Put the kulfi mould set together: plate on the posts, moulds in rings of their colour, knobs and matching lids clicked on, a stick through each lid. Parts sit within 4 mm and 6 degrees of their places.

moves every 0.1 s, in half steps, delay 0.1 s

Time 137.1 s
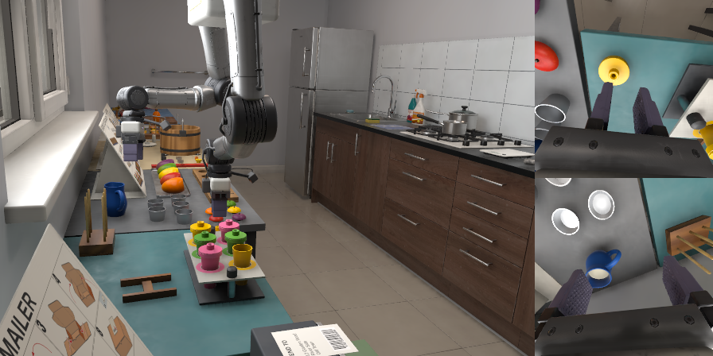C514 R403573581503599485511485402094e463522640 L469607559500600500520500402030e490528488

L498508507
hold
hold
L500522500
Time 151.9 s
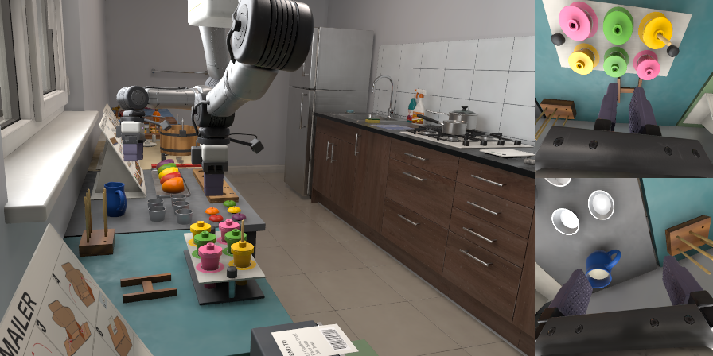C514 R403573580503599485511485402094e463522640 L467570492500600500520500402019e497492423

L399508553
L398510556
L399510553
L401510553e422548552
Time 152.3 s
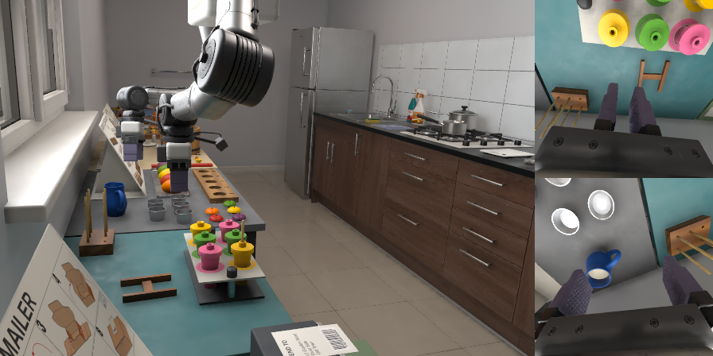C514 R403573580503599485511485402094e463522640 L447572503500600500520500402019e484505433

L399508553e418540553
L399508553
L402508554
L402510554
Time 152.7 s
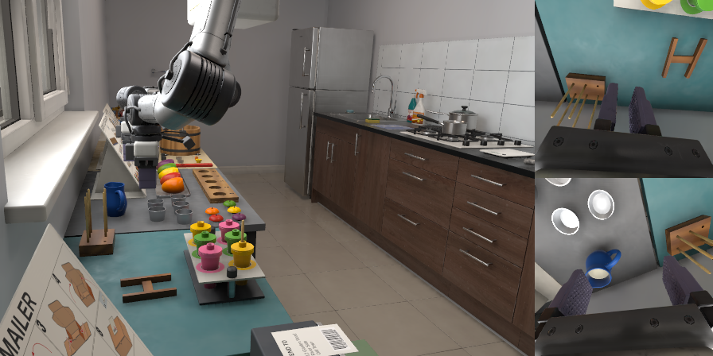C514 R403573580503599485511485402094e463522640 L426574514500600500520500402019e467512445

L399508553
L399510553
L405514551
L421520542e439504557
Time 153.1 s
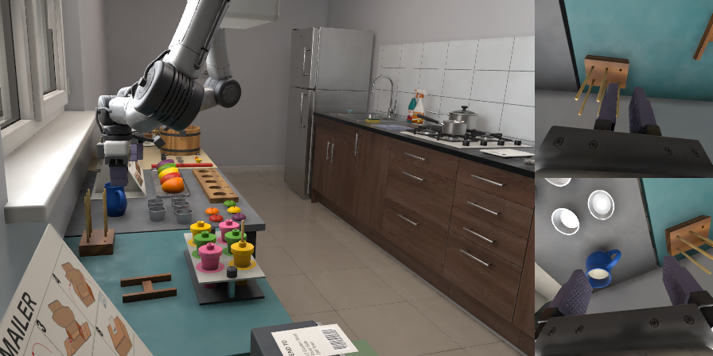C514 R403573580503599485511485402094e463522640 L405577524500600500520500402019e452516459

L442522529
L471514514
L491504505
hold
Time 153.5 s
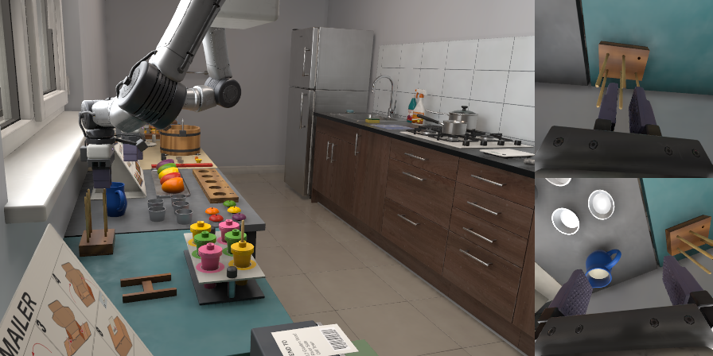C514 R403573580503599485511485402094e463522640 L398580528500600500520500402019e446516465

hold
L502528499
L502554499500500500494
L503560501
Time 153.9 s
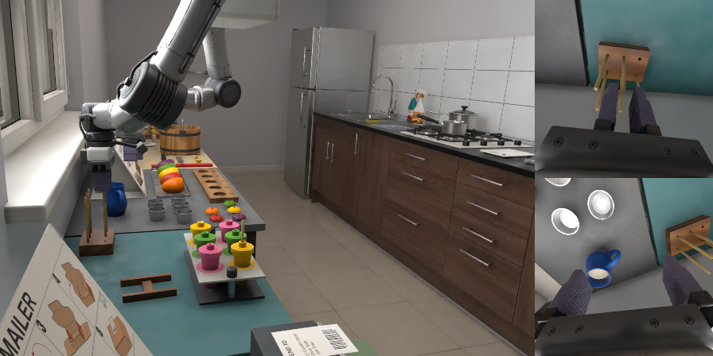C514 R403573580503599485511485402094e463522640 L398585528500600500520500402019e447517466

L500544500
L499526498
hold
hold
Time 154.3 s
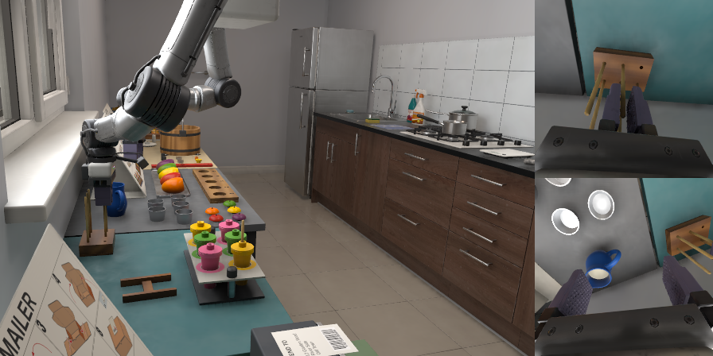C514 R403573580503599485511485402094e463522640 L398591528500600500520500402013e447518469

L500500500500500500487
L500500500
hold
hold
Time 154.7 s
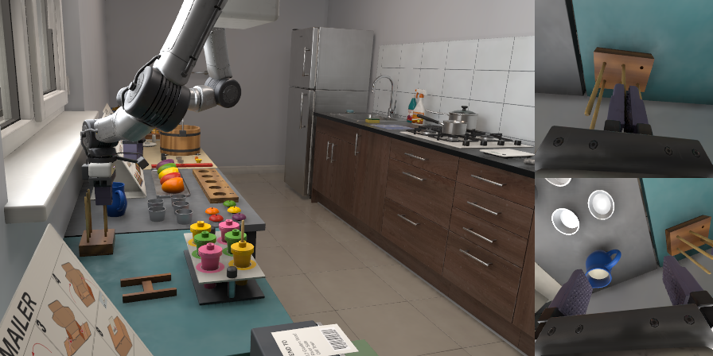C514 R403573580503599485511485402094e463522640 L398591528500600500520500402005e447518469

L500498500
L500486500
L500472500
L500454500
L506446498e496488474
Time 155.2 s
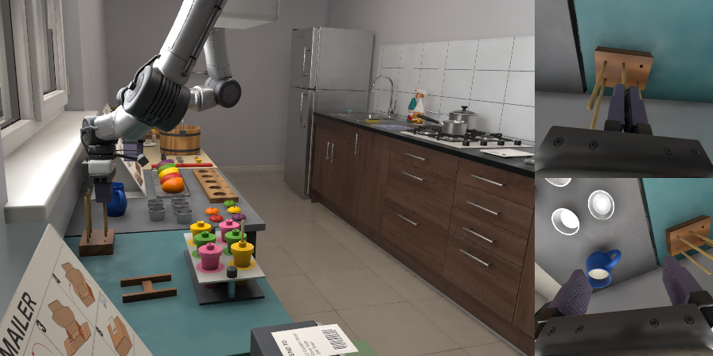C514 R403573580503599485511485402094e463522640 L398588528500600500520500402005e447517467

L532446488
L564454475
L590464467
L602470463
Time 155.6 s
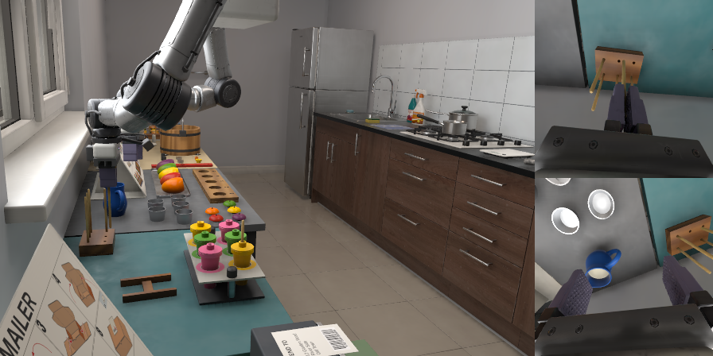C514 R403573580503599485511485402094e463522640 L406577525500600500520500402005e454516457

L604474463
L605478462
L605478462e568480443
L604478463e568474443
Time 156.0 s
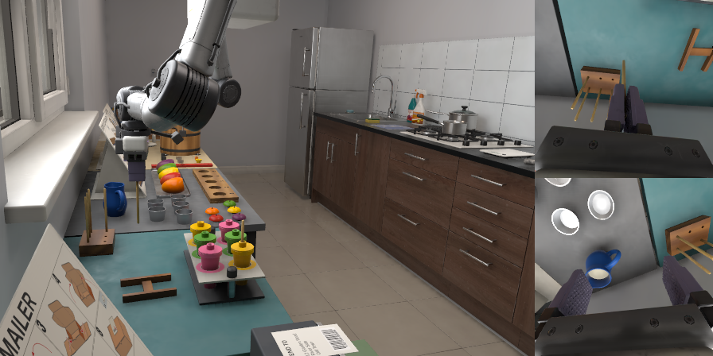C514 R403573580503599485511485402094e463522640 L428571518500600500520500402005e469513445

L603478461e569470446
L604478463
L604476463
L602476463500500500500
